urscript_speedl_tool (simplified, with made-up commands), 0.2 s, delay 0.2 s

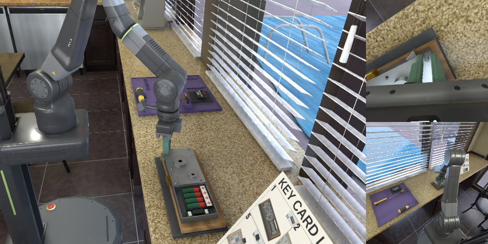R -24 607 850, 0 100 0, 18 0 98, 14. Base. Camera 1544, 3 51 86, 100 -5 0

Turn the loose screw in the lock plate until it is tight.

speedl(in_tool([-0.002, -0.003, -0.003, 0.00, 0.01, -2.05]), a=5)
rq_move(223)
set_base([0.000, 0.000, 0.00])
